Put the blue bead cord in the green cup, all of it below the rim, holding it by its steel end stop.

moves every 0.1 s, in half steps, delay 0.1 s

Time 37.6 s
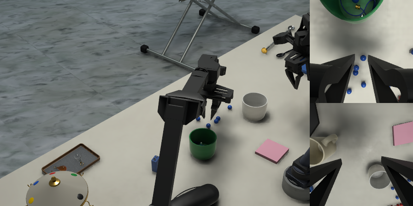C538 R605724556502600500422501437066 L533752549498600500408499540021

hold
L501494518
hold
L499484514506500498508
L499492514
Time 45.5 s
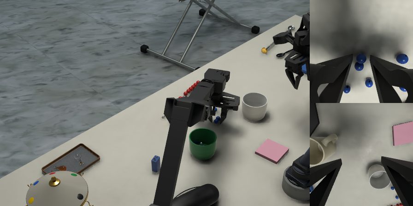C538 R605724556501600500422501437066 L540764560504598517405499532023

hold
hold
hold
L516474493
L516450493498502498500
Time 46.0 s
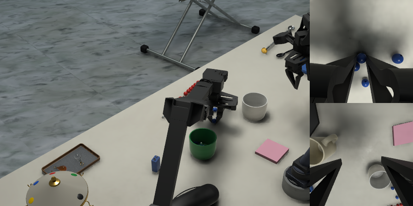C538 R605724556501600500422501437066 L539764560504598517405498531014

L509418482496502500500
L500380468498502500500
L486358451502500500500
L471356429502500500500
L462380408500500500500
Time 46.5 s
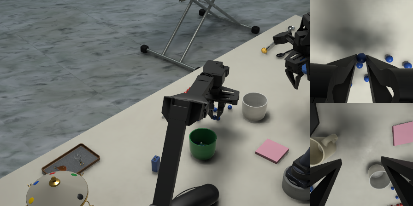C538 R605724556501600500422501437066 L538753553502599511405499532014

L457400398498500500500
L455424394498500500500
L457458396496498500500
L462502408496498502500
L471544429496500502500
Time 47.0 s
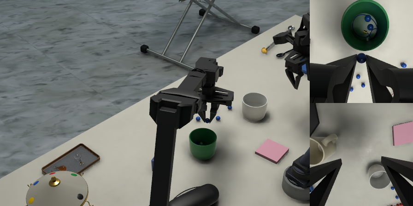C538 R605724556501600500422501437066 L530742532500600505405499532014

L480562455498500500500
L489562477500500500500
L496542492
L498526498
hold
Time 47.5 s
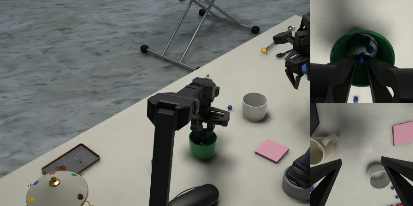C538 R605724556501600500422501437066 L527755524499600502405499532014

hold
L500498502
L500498502502498500510
L500496502502498500507
L500496502
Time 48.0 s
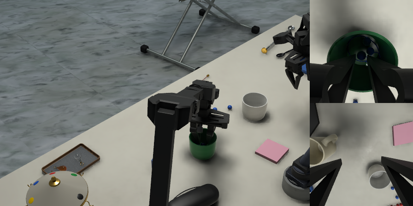C538 R605724556501600500422501437066 L527756524499600502405499532022

hold
L500482502
L502456504
L502420510506498498500
L503378526512496497500
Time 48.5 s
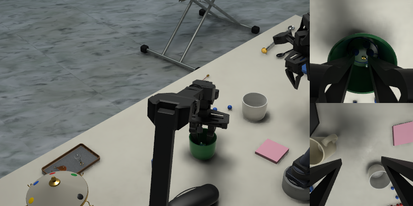C538 R605724556501600500422501437066 L527755523498600500405499531021

L503370558518494495500
L499396594520492495500
L496440618520492495500
L494490620516492495500
L494516616514492495500
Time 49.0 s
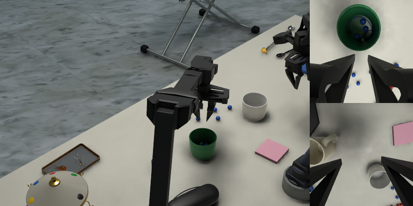C538 R605724556501600500422501437066 L527740536500600507404498528021

L497524612514494495500
L499534612516494495500
L499548610516494495500
L499556596516494497500
L500554574514494497500
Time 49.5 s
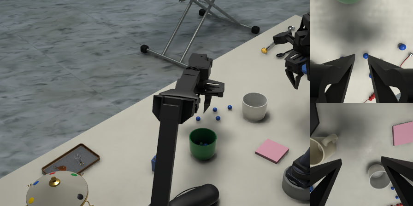C538 R605724556501600500422501437066 L527750557502599514403499524021

L498536550
hold
L499494520
hold
hold
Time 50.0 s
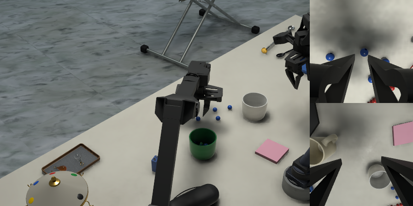C538 R605724556501600500422501437066 L527759563502599516402499522021

L495494514506498498509
L491508514
L489516515
L488518509
hold
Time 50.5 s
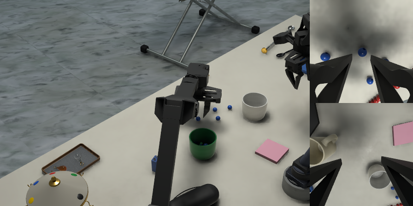C538 R605724556501600500422501437066 L526761565503598518402499521030

L496502504
hold
L500494504
hold
L502494498
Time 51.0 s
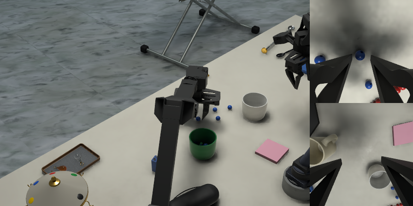C538 R605724556501600500422501437066 L525763565503598518402499521030

L504496492
hold
hold
L504492494500500500470
hold
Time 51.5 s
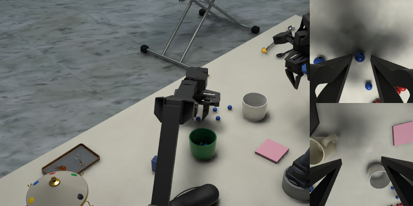C538 R605724556501600500422501437066 L525764564503598519402499521030

L506492494500500500500
hold
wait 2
L520486491
L519464489
L519436485496502498500
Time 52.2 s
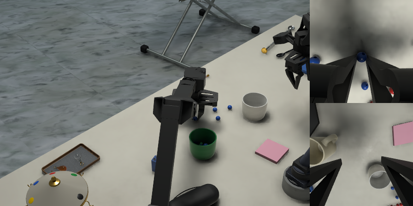C538 R605724556501600500422501437066 L523764565502598519402498520014

L519400469496502500500
L516364455498502500500
L513350435502500498500
L512368409500500498500
L511394391498500500500
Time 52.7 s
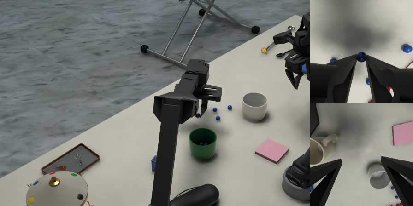C538 R605724556501600500422501437066 L525753557501599512402498521014

L512410381498500500500
L512440381498500500500
L508476385496500500500
L506522408496500500500
L503552432496500500500
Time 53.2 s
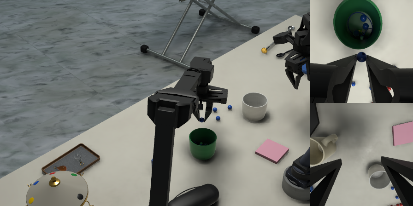C538 R605724556501600500422501437066 L527743534500600506402499520014

L500562460
L499552480500500498500
L502532494
hold
hold
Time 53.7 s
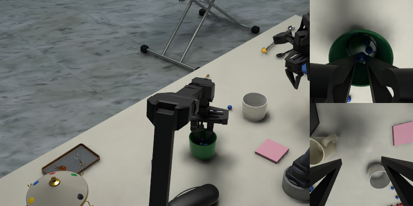C538 R605724556501600500422501437066 L526754524499600502402499520014

hold
L502484506504500498500
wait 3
L502484506504500500510
L502484506504500500507
hold
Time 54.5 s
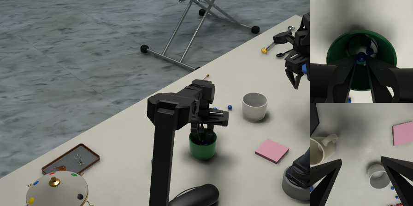C538 R605724556501600500422501437066 L527756524500600502402499520015

L502484508
hold
L504468504
L504444502502500500500
L500408510
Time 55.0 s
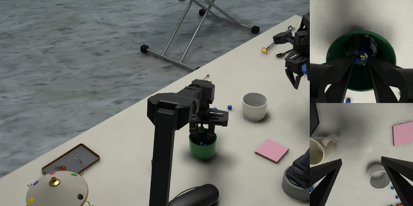C538 R605724556501600500422501437066 L526756524499600501402499520021

L495370528
L475378559510498498500
L450410589
L429456610508494498500
L420502620
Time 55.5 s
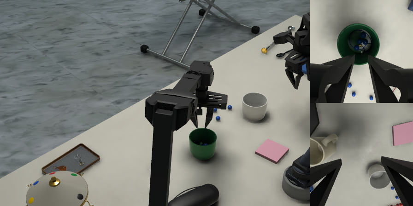C538 R605724556501600500422501437066 L524740529499600501402499521021

L420522622
L424528620504496500500
L433536611
L441548597504496500500
L456554574504496500500
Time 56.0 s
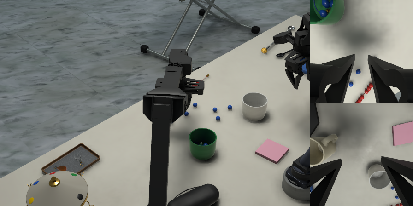C538 R605724556501600500422501437066 L509746552499600501402499518021

L468550552
L484530533
hold
L499492516
hold
